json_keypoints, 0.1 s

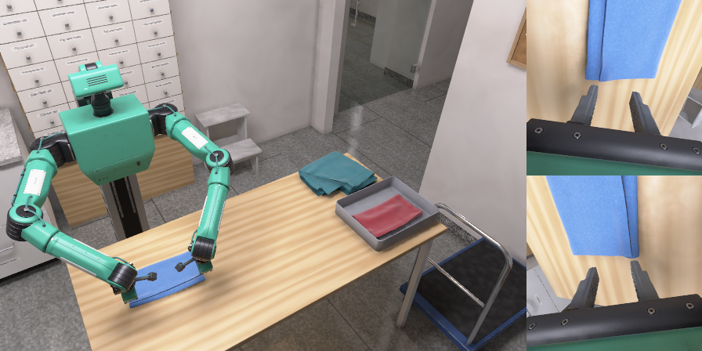R 636 -162 98, -45 4 -89, 89 -7 -45, 44. L 659 111 98, -46 5 -89, -88 8 47, 44. Base. Camera 1702 -224 1369, -67 40 -62, 52 85 -1
{"right": {"points": [689.7, -166.6, 205.5, 607.7, -159.3, 112.6, 664.8, -164.1, 83.9]}, "left": {"points": [714.6, 104.9, 204.5, 630.9, 113.6, 113.1, 687.3, 108.8, 83.4]}, "base": [0.0, 0.0, 0.000]}

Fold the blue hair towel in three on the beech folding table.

{"right": {"points": [682.9, -165.5, 216.0, 606.8, -158.6, 118.1, 665.5, -163.4, 93.0]}, "left": {"points": [707.4, 106.8, 215.4, 630.0, 114.4, 118.6, 688.2, 109.3, 92.8]}, "base": [0.0, -0.1, 0.000]}
